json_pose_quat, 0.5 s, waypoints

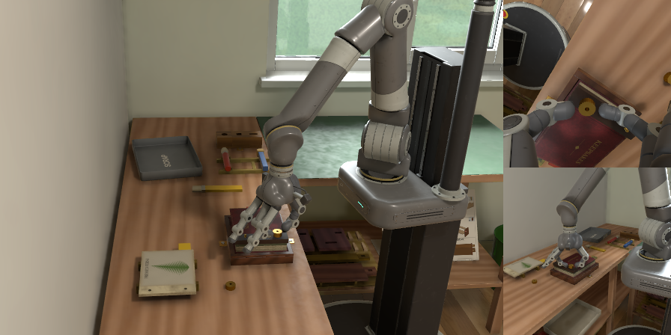R 415 114 79, 0 0 -100, 93 37 0, 33, tips 0 -30 158, 30 125 157, 0 27 160, -30 125 156. Base. Camera 918 1412 913, -28 -86 -42, -95 30 3
{"arm": {"position": [0.415, 0.114, 0.079], "rotation": [0.000, 0.562, 0.827, 0.001], "gripper": 0.033, "thumb": [0.000, -0.030, 0.158], "index": [0.030, 0.125, 0.157], "middle": [0.000, 0.027, 0.160], "ring": [-0.030, 0.125, 0.156]}, "base": [0.000, 0.000, 0.000]}

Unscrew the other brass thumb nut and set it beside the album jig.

{"arm": {"position": [0.415, 0.114, 0.078], "rotation": [0.002, 0.895, 0.446, 0.002]}}
